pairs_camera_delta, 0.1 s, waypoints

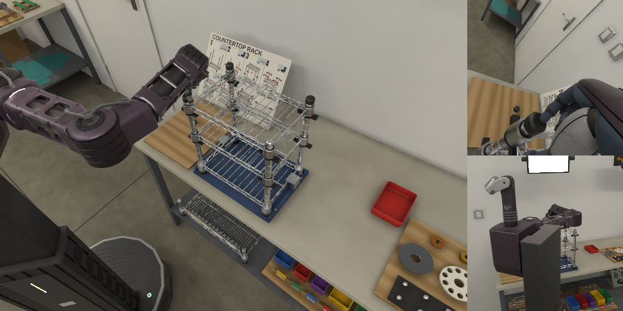R -131 -170 868, 5 60 80, -35 -74 58, 23, tips 12 15 104, 14 63 105, 5 36 62, -8 34 56, -18 33 50. Base. Camera 934, -6 -64 -76

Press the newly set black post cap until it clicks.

position x=+0 y=+3 z=+2 rotation rx=-1.0 ry=+0.3 rz=-0.2 grip=+1 thumb thumb_x=+0 thumb_y=+0 thumb_z=+0 index index_x=-1 index_y=+1 index_z=+0 middle middle_x=+0 middle_y=+0 middle_z=+0 ring ring_x=+0 ring_y=+0 ring_z=+0 little little_x=-1 little_y=+0 little_z=-1 | base forward=+0 left=+0 turn_left=+0.0
